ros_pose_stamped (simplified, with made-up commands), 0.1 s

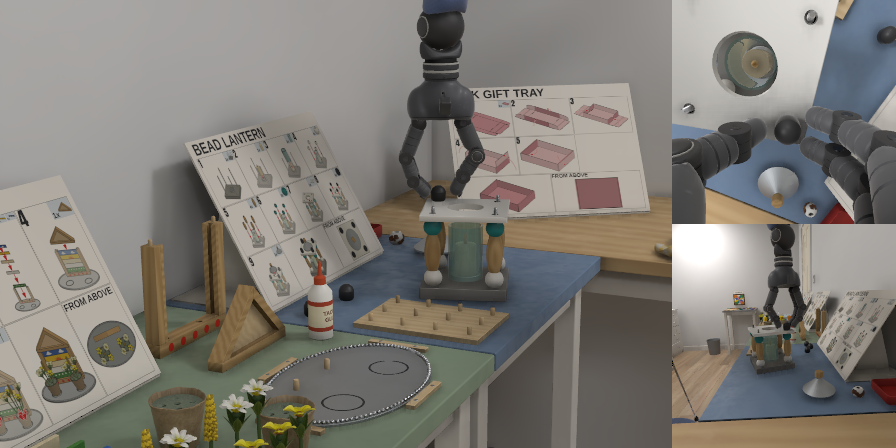R 570 -664 171, 0 1 -100, 100 -5 0, 32, tips 0 -27 177, 15 28 178, -15 26 178. Base. Camera 729 1198 538, 1 -97 -23, -100 -1 -2
pose: {position: {x: 0.5698, y: -0.6642, z: 0.1708}, orientation: {x: -0.724, y: -0.690, z: -0.002, w: 0.003}}
gripper: {position: 0.0315}
thumb: {thumb_x: 0.0000, thumb_y: -0.0268, thumb_z: 0.1766}
index: {index_x: 0.0152, index_y: 0.0282, index_z: 0.1782}
middle: {middle_x: -0.0152, middle_y: 0.0261, middle_z: 0.1781}
base: {forward: 0.0000, left: 0.0000, turn_left: 0.000}

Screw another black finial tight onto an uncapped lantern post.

pose: {position: {x: 0.5747, y: -0.6601, z: 0.1983}, orientation: {x: -0.703, y: -0.712, z: -0.002, w: 0.004}}
gripper: {position: 0.0300}
thumb: {thumb_x: 0.0000, thumb_y: -0.0266, thumb_z: 0.1767}
index: {index_x: 0.0152, index_y: 0.0256, index_z: 0.1779}
middle: {middle_x: -0.0152, middle_y: 0.0262, middle_z: 0.1782}
